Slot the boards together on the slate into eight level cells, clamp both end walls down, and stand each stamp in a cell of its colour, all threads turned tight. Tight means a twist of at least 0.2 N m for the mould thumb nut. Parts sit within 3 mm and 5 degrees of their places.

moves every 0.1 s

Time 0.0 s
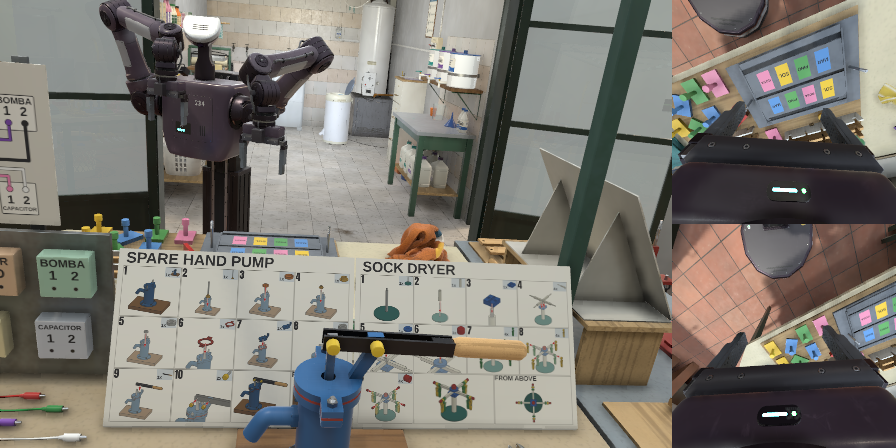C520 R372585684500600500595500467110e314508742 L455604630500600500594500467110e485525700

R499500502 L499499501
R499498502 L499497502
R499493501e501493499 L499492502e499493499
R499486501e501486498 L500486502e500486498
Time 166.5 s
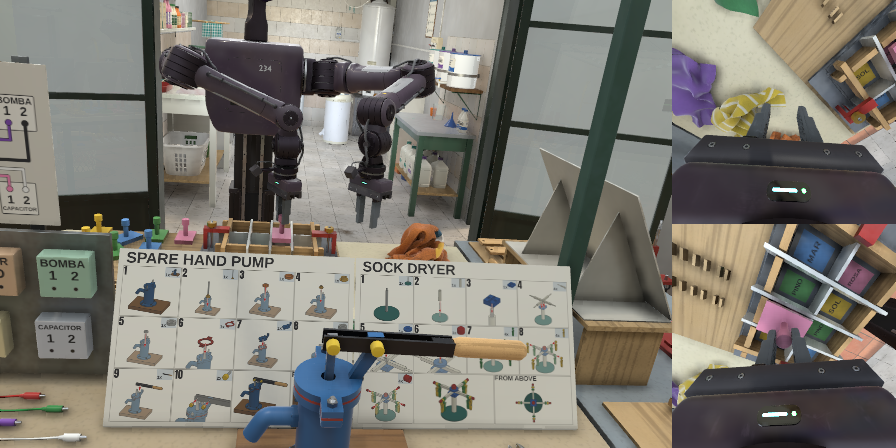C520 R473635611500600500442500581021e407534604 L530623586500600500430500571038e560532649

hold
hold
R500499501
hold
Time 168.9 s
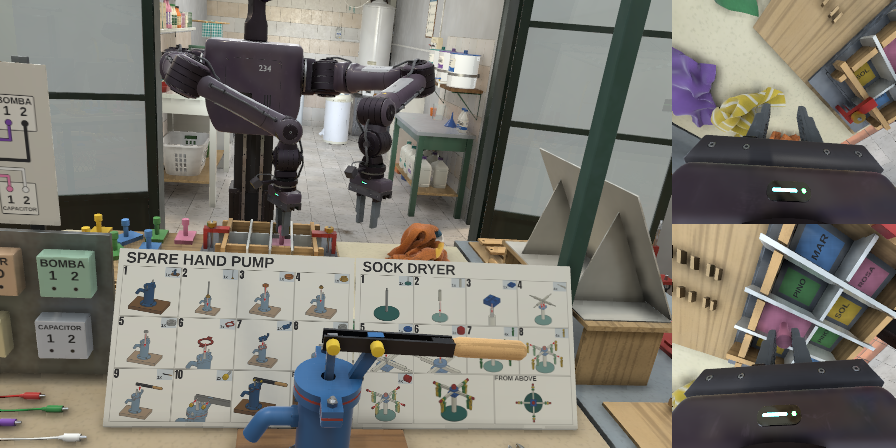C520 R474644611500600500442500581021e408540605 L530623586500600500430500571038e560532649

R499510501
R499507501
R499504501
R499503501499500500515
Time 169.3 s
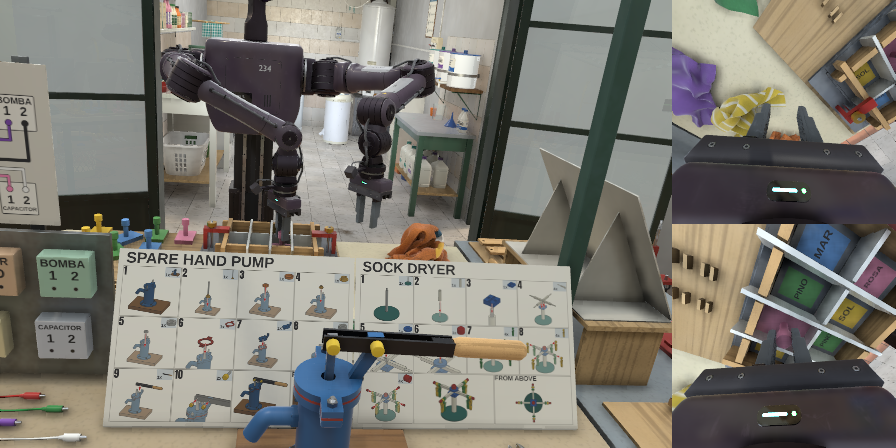C520 R474648611500600500442500581021e409542605 L530623586500600500430500571038e560532649

hold
R498499501500500500500
hold
R499499501
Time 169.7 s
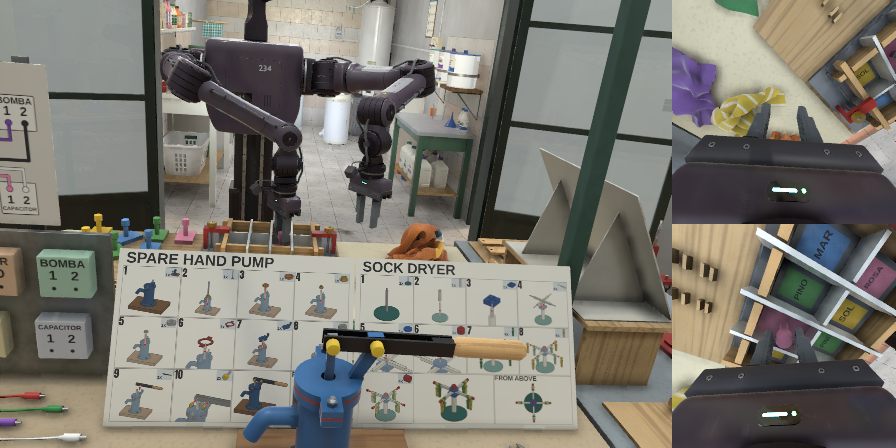C520 R473648611500600500442500581035e409542605 L530623586500600500430500571038e560532649

hold
R499497501
R499486501
R499473501
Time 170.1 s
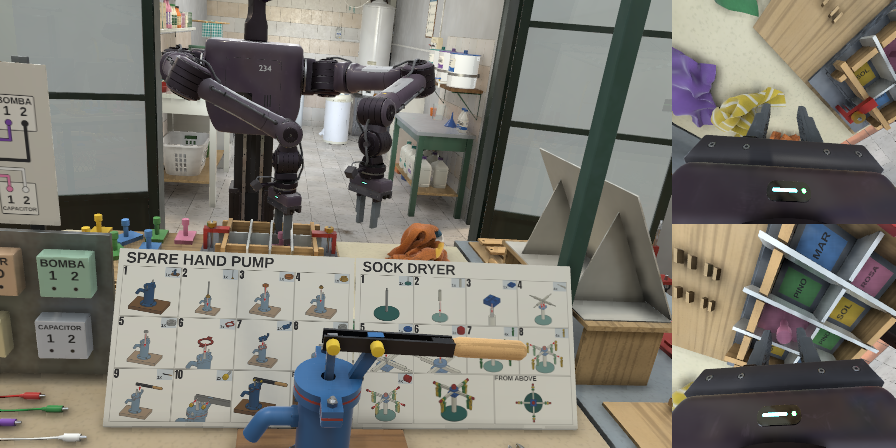C520 R474644611500600500442500581036e409541605 L530623586500600500430500571038e560532649

R498470501
R498474501
R499484501
hold
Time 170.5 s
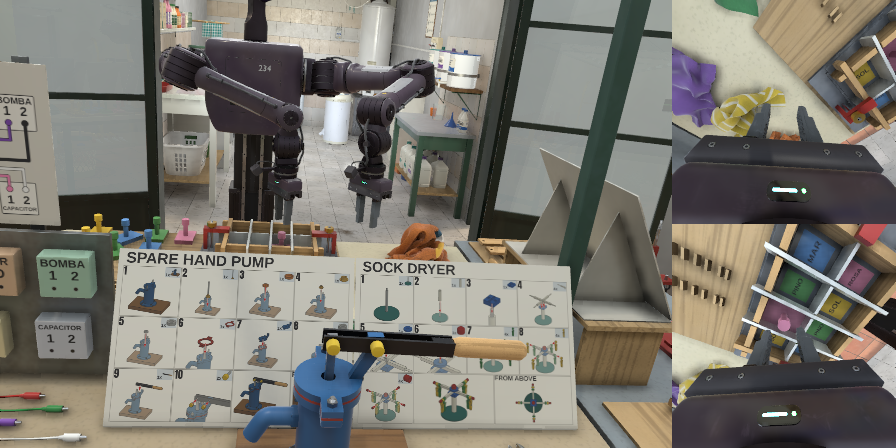C520 R473635611500600499442500581036e407535604 L530623586500600500430500571038e560532649

hold
hold
hold
hold
B495505500
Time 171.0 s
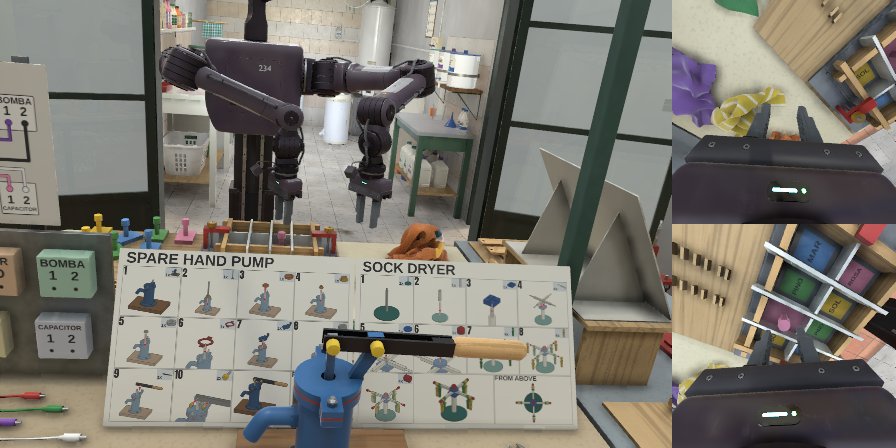C520 R474635611500600500442500581036e407535604 L530623586500600500430500571038e560532649

B486514500
B476523499
B467531500
B461537500
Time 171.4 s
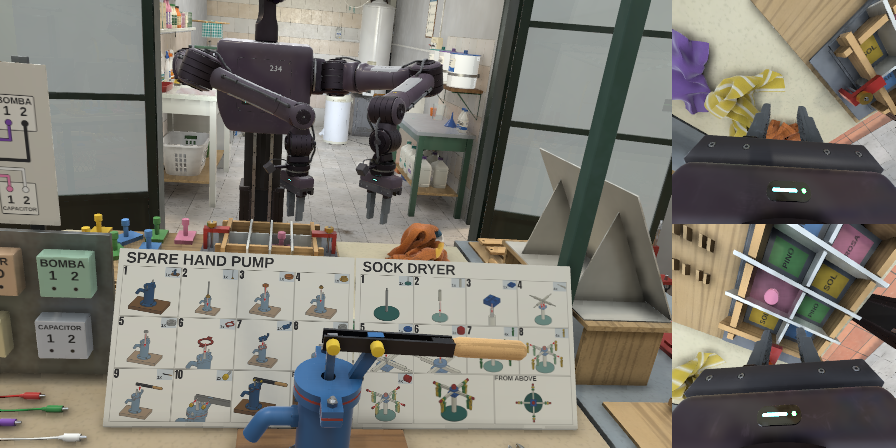C520 R483635624500600500442500581036e415535615 L540623598500600500430500571038e569532660

B457541500
B456542500
B458540500
B462536500
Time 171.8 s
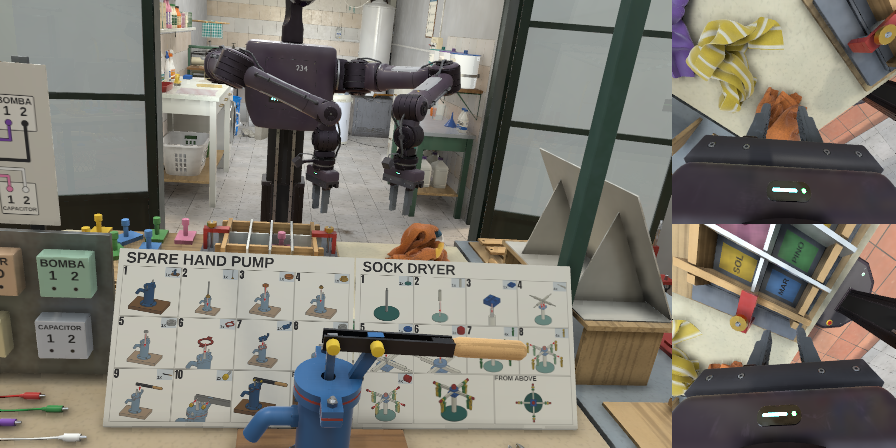C520 R500635645499600499442500581036e431535635 L557623620500600500430500571038e584532680

B468531500
B476523500
B485514500
B494506500
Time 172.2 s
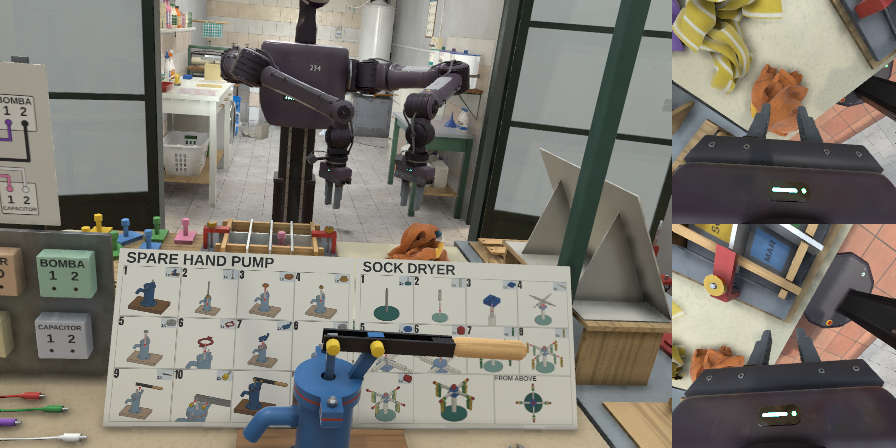C520 R508635656499600499442500581036e440535648 L565623630500600500430500571038e594532692

hold
hold
hold
L501498504499499500500
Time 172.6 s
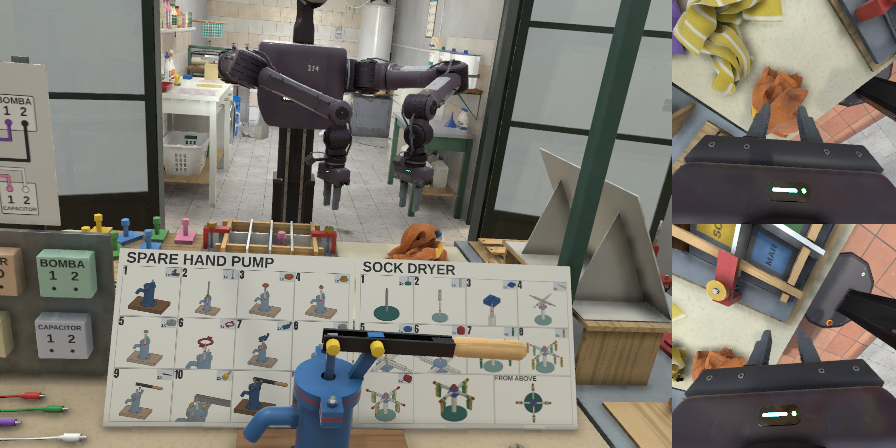C520 R507635654500600500442500581036e440535648 L563623628500600500430500571038e594532692

hold
hold
hold
hold
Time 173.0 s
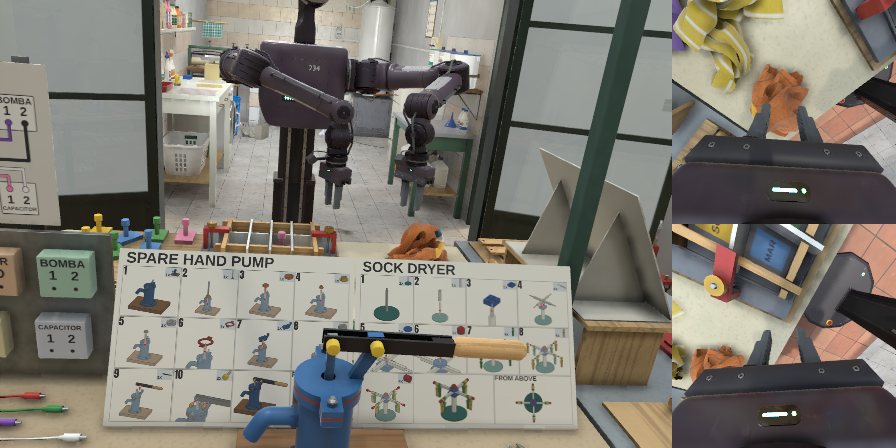C520 R508635655499600500442500581036e441535648 L564623629500600500429500571038e594532693

R485500498500500500503
R471500496
R457501493
R447501491 L499498502
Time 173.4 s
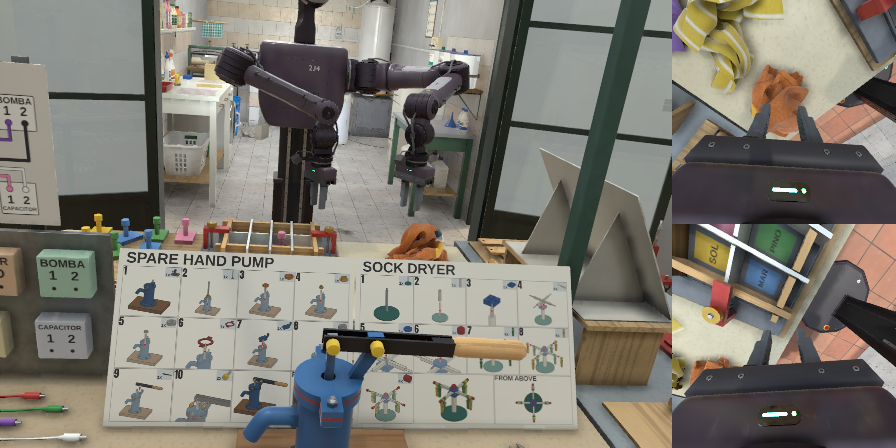C520 R494635653500600499442500581036e430534645 L564623629500600500429500571038e594532693

R443502490e450494494
R442502490e448492498
R443502490e447494502
R444502490e446495506
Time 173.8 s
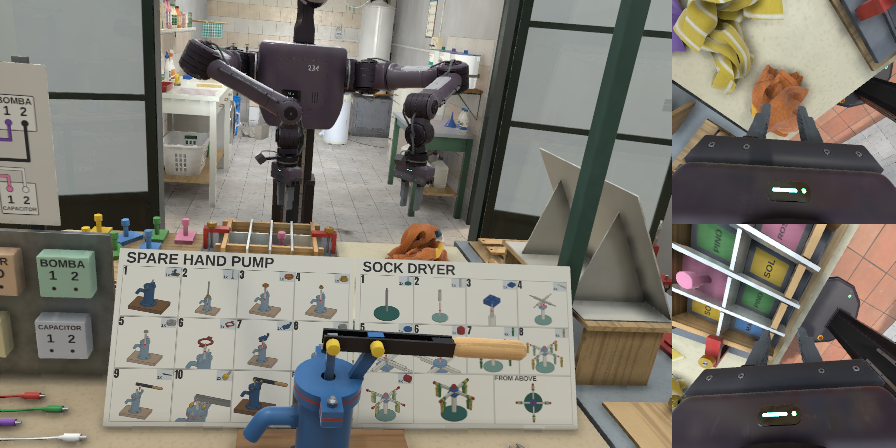C520 R468636649500600499442500581039e407532645 L564623629500600500429500571038e595532693

R444502490e448495511
R442502490e449495515
R442501490500500500500e448496520
R443501490e446504525
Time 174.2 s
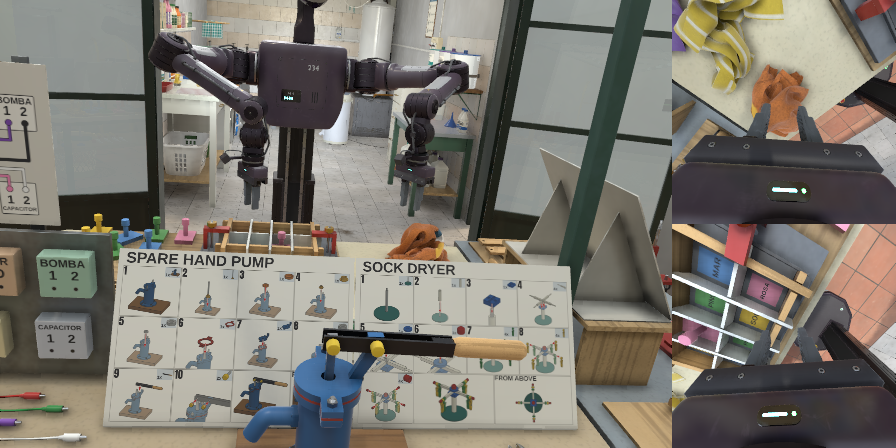C520 R443637645500600499442501581039e383529653 L564623629500600500429500571038e595532693

R443503490501500500500e449511529
R443503490e451516534
R443502490
R443502491
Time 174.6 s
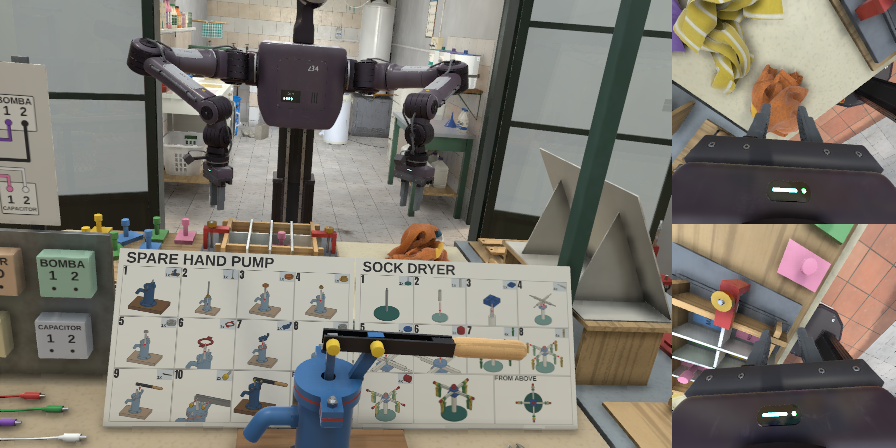C520 R418639641501600500442500581039e361535670 L564623629500600500429500571038e595532693

R444502490e469508536
R448504491e477509531
R462510494e488508518
R479513497e496507506
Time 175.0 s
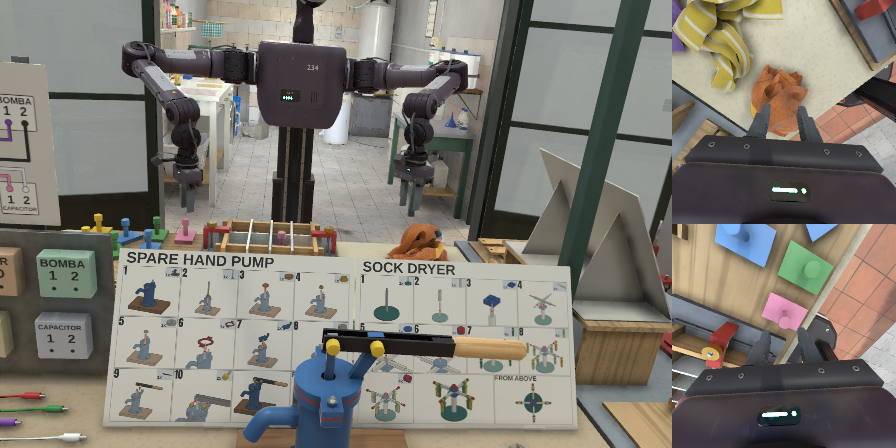C520 R398642639500600501442500581039e351538684 L564623630500600500429500571038e594532693

R492508498e500502500
hold
hold
hold
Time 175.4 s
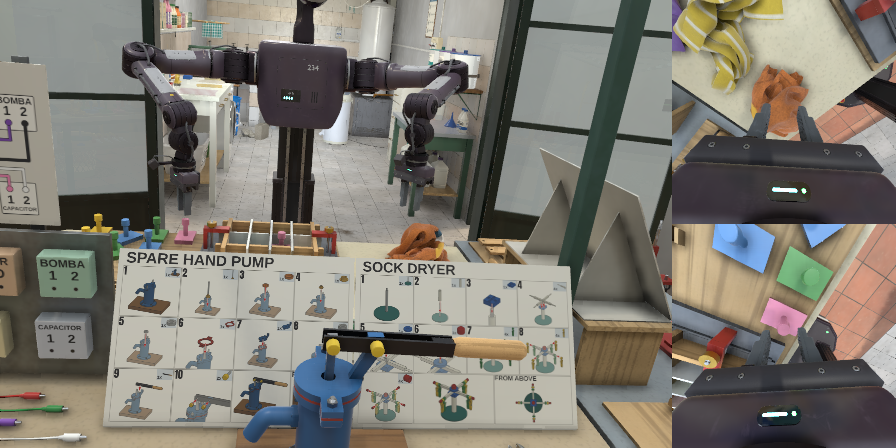C520 R397643638500600500442500581039e351539685 L564623629500600500429500571038e594532693

hold
hold
R501500501
R502500501
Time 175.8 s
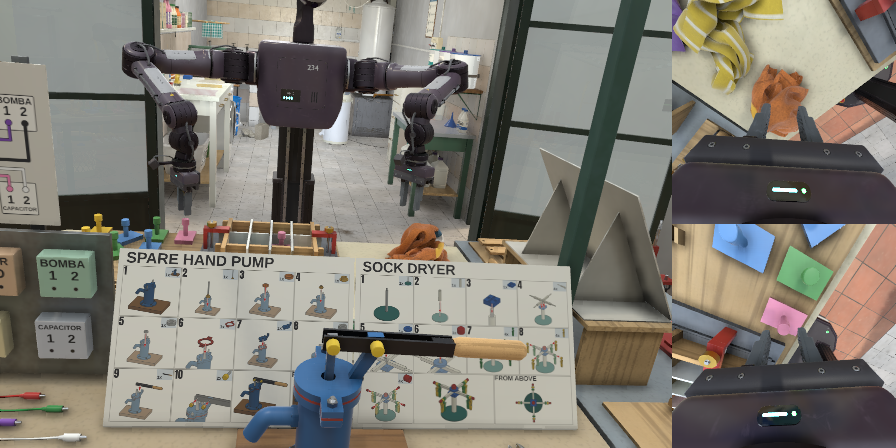C520 R397644638500600500442500581039e351539684 L564623629500600500429500571038e594532693

hold
hold
R500499501
hold
R500505501
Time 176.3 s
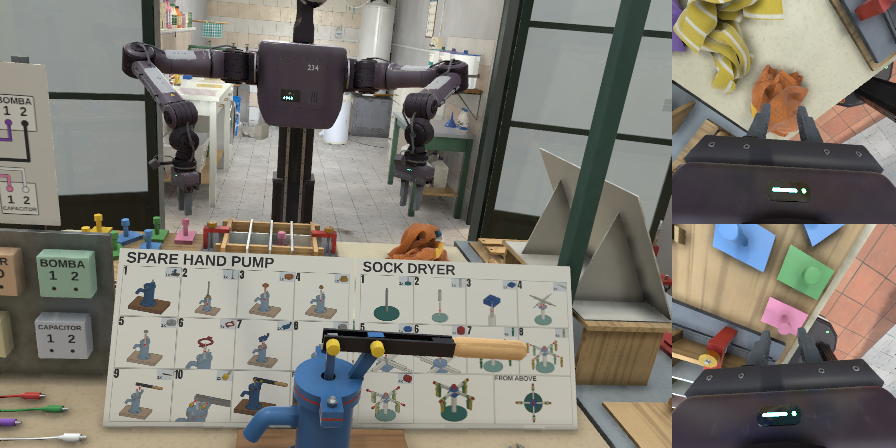C520 R398644638500600500442500581039e351539684 L564623629500600500429500571038e594532693

R500515501
R500521502e504510494
R500521502
R500515502499500500461
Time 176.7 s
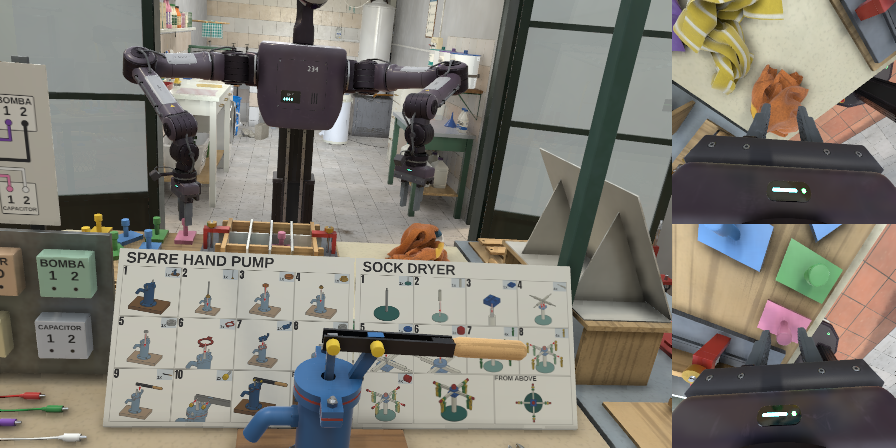C520 R398652638500600500442500581039e352543682 L564623629500600500429500571038e595533693

R500507501
hold
R500499501
hold
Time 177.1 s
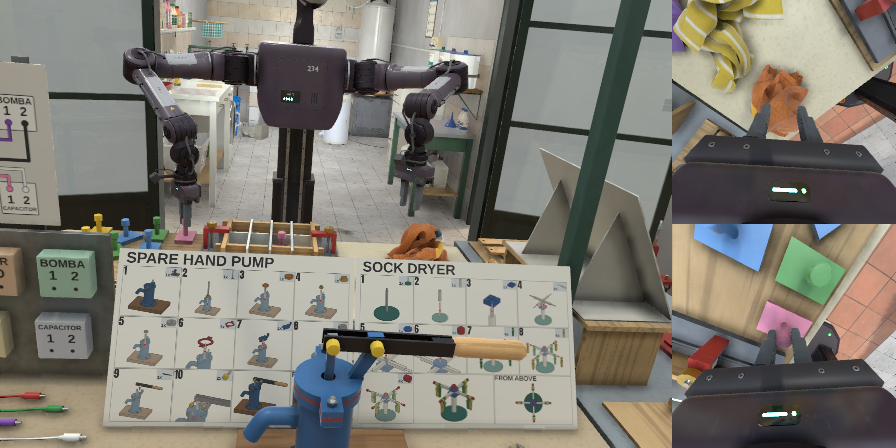C520 R398654638500600500442500581021e352543682 L564623629500600500429500571038e595533693

hold
R502491501
R505477500
R516466499
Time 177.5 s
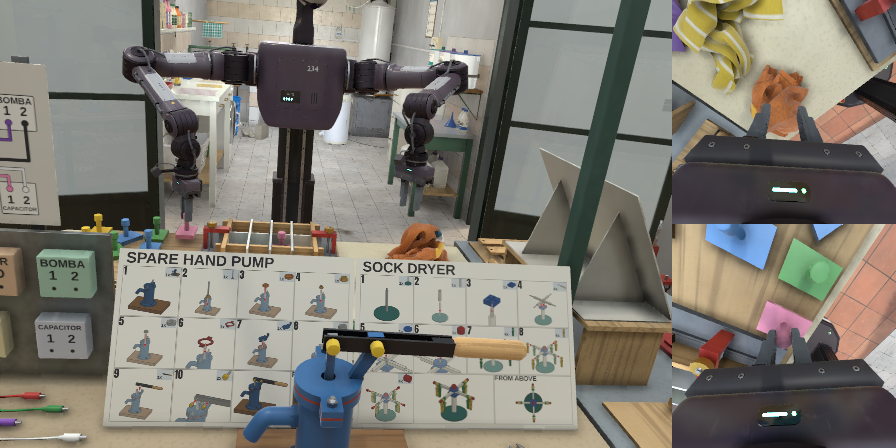C520 R399647638500600499442501581021e352542683 L564623629500600500429500571038e595533693

R532460497
R543458496
R547459495501500500500
R548460495e529480468
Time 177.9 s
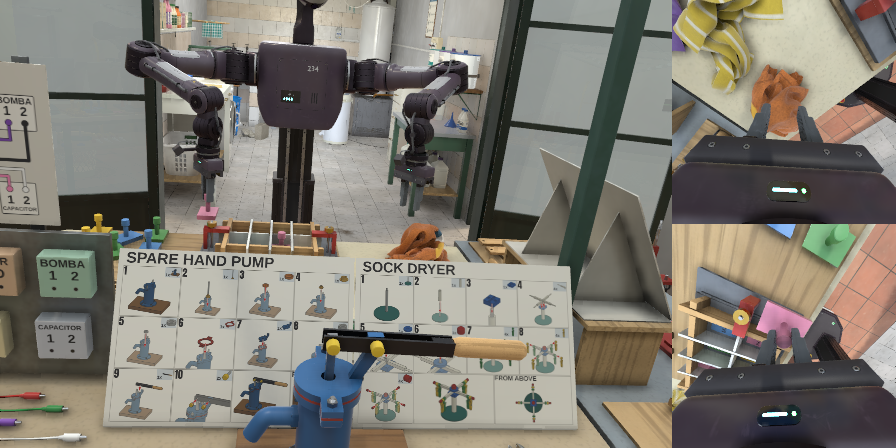C520 R418629635500600500442500581021e358537674 L564623629500600500429500571038e595533693

R548460495e534467469
R547465495e538463472
R547473496e542467475
R537496497e536485479
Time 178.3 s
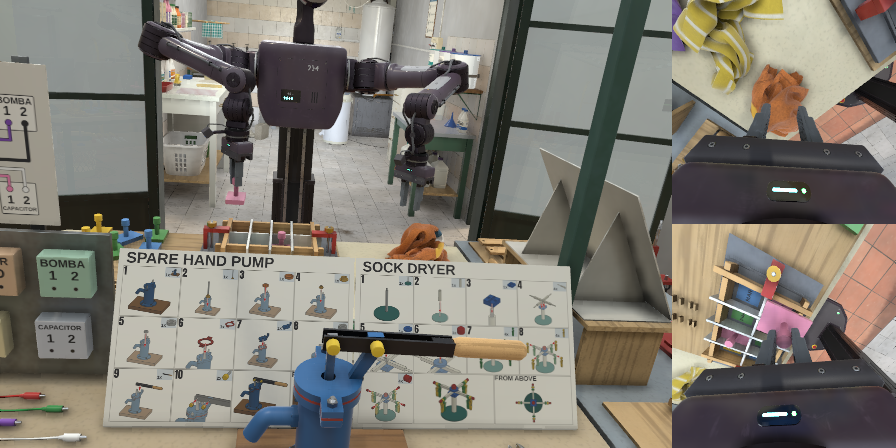C520 R439616631500600500442500581021e373522661 L564623629500600500429500571038e595532693

R517531498
R503547500
R497540501
R497525501
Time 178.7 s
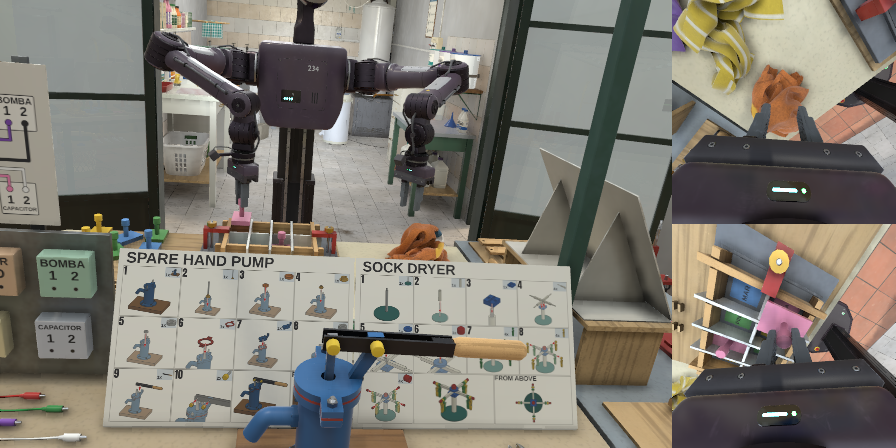C520 R441633631500600501442500581021e380529655 L564623629500600500429500571038e595532693

R499510502 L499499502
hold
hold
hold
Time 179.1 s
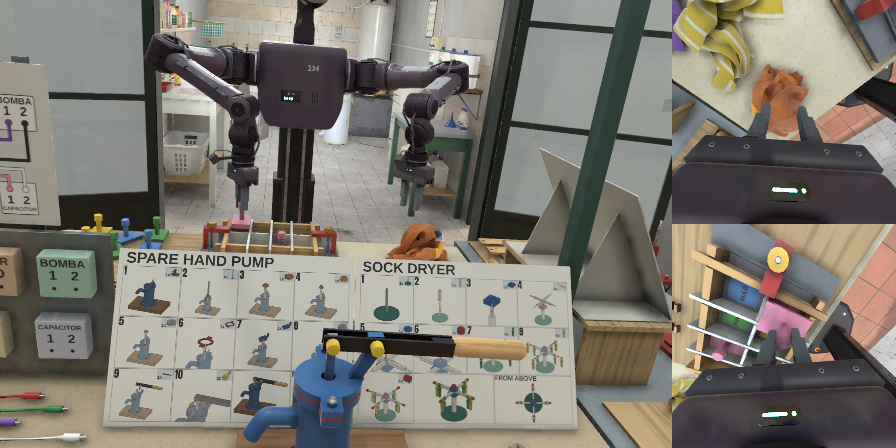C520 R441634631500600500442500581021e380530655 L564623629500600500429500571038e595532693

R497502500
R496504500
R497504500
R498504501
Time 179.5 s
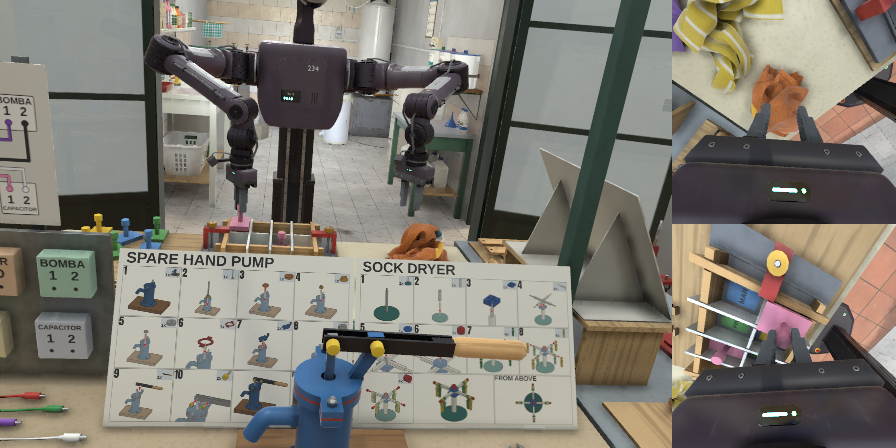C520 R440636631500600500442500581021e379531655 L564623629500600500429500571038e595532693

R499505501
R499506501
R499504501
hold
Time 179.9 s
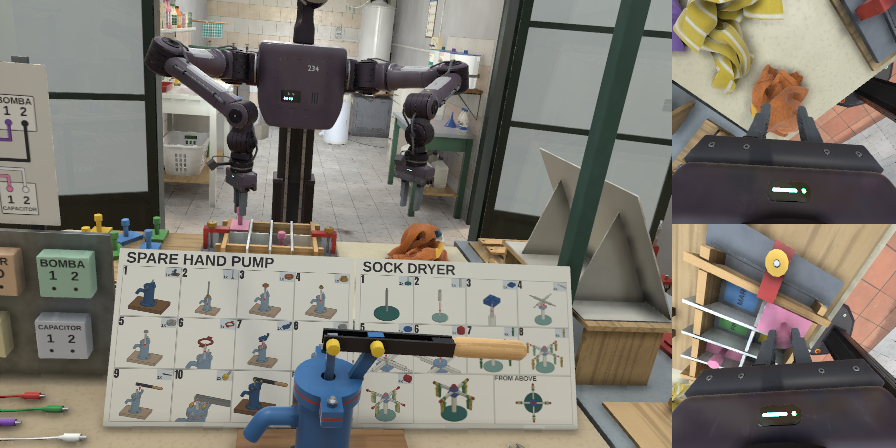C520 R440638631500600500442500581021e380533655 L564623629500600500429500571038e595532693

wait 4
R499499501
hold
hold
R499507502
R499514501
R499516501
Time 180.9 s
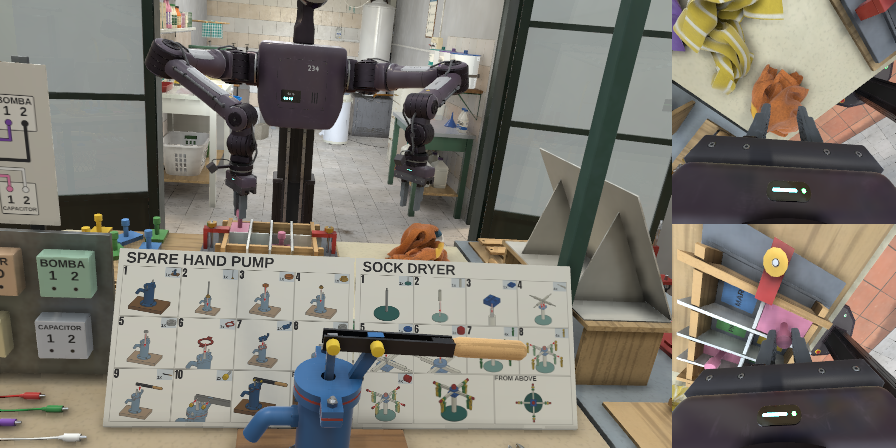C520 R440642631500600500442500581021e380534654 L564623629500600500429500571038e595532693

R499515501499500501500
R499512501
R499507502500500500500
R499504502
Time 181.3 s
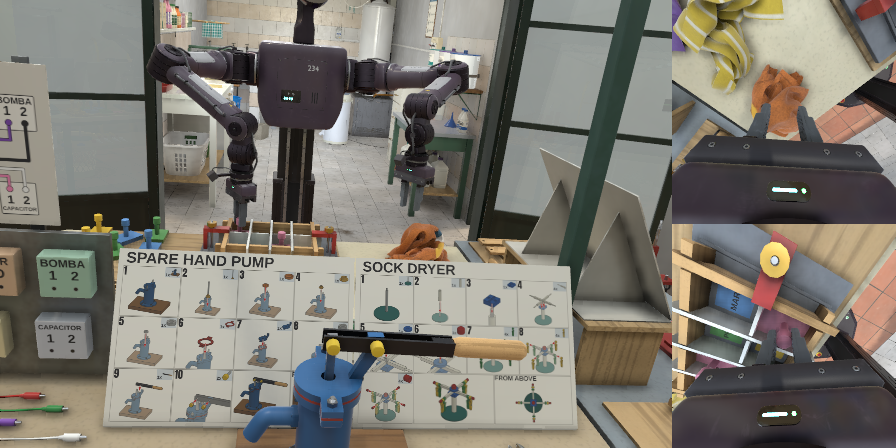C520 R440647631500600500442500581021e382537653 L564623629500600500429500571038e595532693

R499503501500500500515
hold
hold
hold
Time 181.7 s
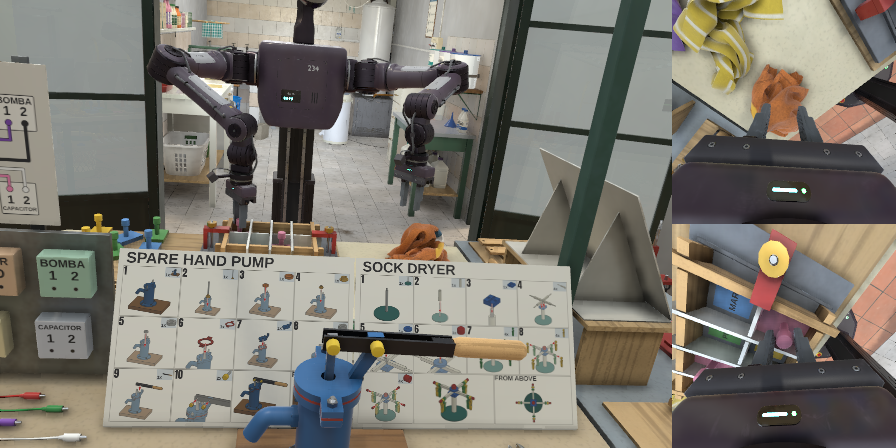C520 R440648631500600500442500581035e382538653 L564623629500600500429500571038e595532693

hold
hold
R499497502
R499485501
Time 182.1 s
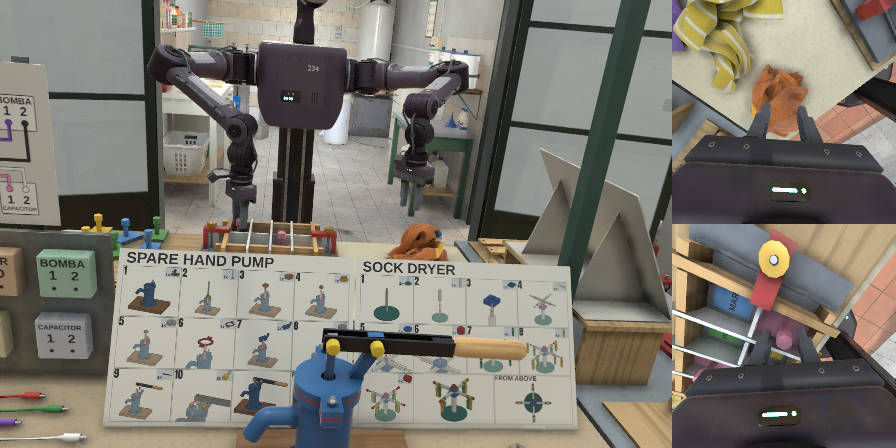C520 R440648631500600500442500581036e382538653 L564623629500600500429500571038e595532693

R496472501500502500503
R482469501500511500500
R465473500500522500500
R451485499500531500500e461495527
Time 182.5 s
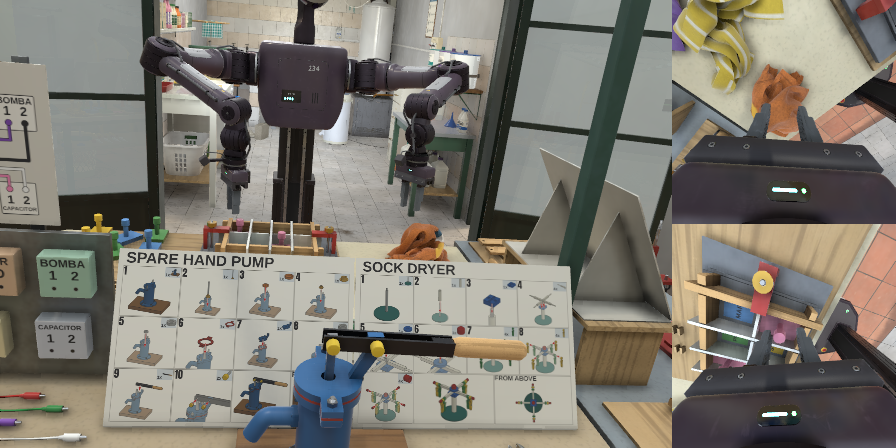C520 R435637631499600500452500588036e373533659 L564623629500600500429500571038e595532693

R442497499500536500500e460501532
R439503499500538500500e465506533
R439503499500538500500e468508535
R439502499500538500500e471508536
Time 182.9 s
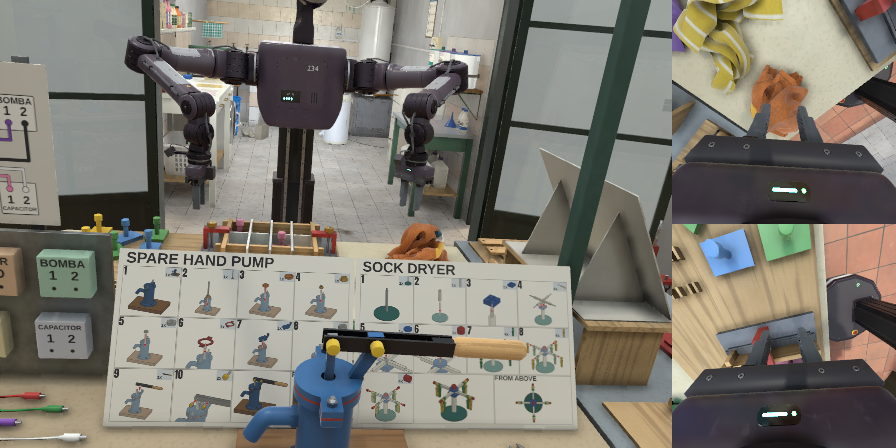C520 R406636631500600500512500599039e356535676 L564623629500600500429500571038e595532693

R440502500500539500500e477508534
R440503500500539500500
R440503499500538501500
R440502499500538501500
